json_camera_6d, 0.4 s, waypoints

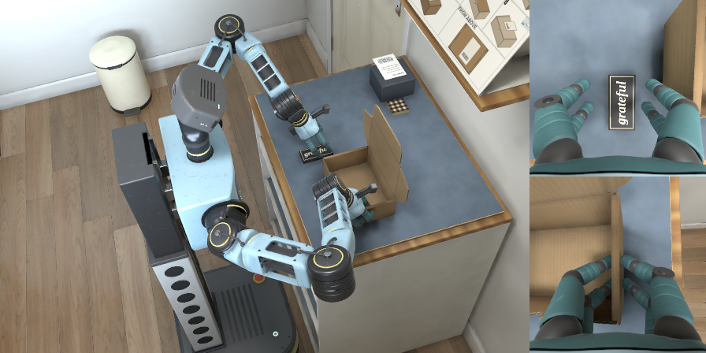R 281 104 1619, 53 32 78, 27 82 -51, 3, tips 18 -10 130, 19 10 130, -19 12 130, -19 -7 131. L 172 -111 1797, 49 44 75, 26 75 -61, 71, tips 18 44 131, 19 -44 131, -19 -43 131, -19 43 132. Base. Camera 1422, -10 -61 -78
{"right": {"position": [0.281, 0.104, 1.619], "rotation": [0.801, -0.484, -0.351, 0.269, 0.816, -0.512], "gripper": 0.003, "thumb": [0.018, -0.010, 0.130], "index": [0.019, 0.010, 0.130], "middle": [-0.019, 0.012, 0.130], "ring": [-0.019, -0.007, 0.131]}, "left": {"position": [0.172, -0.111, 1.797], "rotation": [0.833, -0.492, -0.253, 0.257, 0.748, -0.612], "gripper": 0.071, "thumb": [0.018, 0.044, 0.131], "index": [0.019, -0.044, 0.131], "middle": [-0.019, -0.043, 0.131], "ring": [-0.019, 0.043, 0.132]}, "base": [0.000, 0.000, 0.000]}

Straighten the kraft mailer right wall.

{"right": {"position": [0.281, 0.104, 1.619], "rotation": [0.803, -0.481, -0.353, 0.265, 0.817, -0.512], "gripper": 0.000, "thumb": [0.018, 0.009, 0.120], "index": [0.019, -0.019, 0.112], "middle": [-0.019, -0.016, 0.114], "ring": [-0.019, 0.021, 0.111]}, "left": {"position": [0.173, -0.106, 1.793], "rotation": [0.828, -0.500, -0.255, 0.265, 0.749, -0.608], "gripper": 0.072, "thumb": [0.018, 0.044, 0.131], "index": [0.019, -0.044, 0.131], "middle": [-0.019, -0.043, 0.131], "ring": [-0.019, 0.043, 0.131]}, "base": [0.000, 0.000, 0.000]}
